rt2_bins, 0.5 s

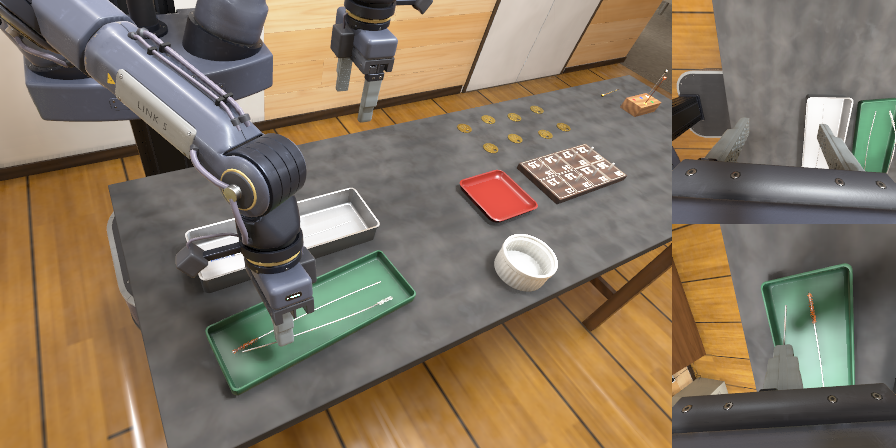R 723 14 53, 31 0 -95, -95 1 -31, 0. L 451 242 191, 0 0 -100, 100 -8 0, 80. Camera 952 -94 551, -55 38 -74, 45 88 12

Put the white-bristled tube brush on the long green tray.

0 128 128 106 128 129 113 254 128 128 128 128 128 128 70
